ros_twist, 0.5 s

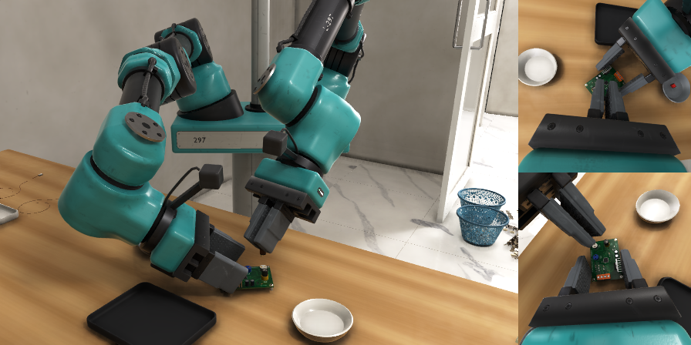R 842 -54 26, -6 82 -56, 100 8 1, 49. L 826 -14 58, 55 -49 -68, -66 -75 0, 7. Camera 1403 -28 372, -93 2 -36, 2 100 0

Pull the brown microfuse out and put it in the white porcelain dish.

right_twist: {linear: {x: 0.000, y: -0.001, z: 0.015}, angular: {x: 0.00, y: 0.00, z: 0.00}}
right_gripper: {position: 0.038}
left_twist: {linear: {x: 0.082, y: 0.048, z: 0.034}, angular: {x: 0.03, y: 0.02, z: 0.00}}
left_gripper: {position: 0.000}
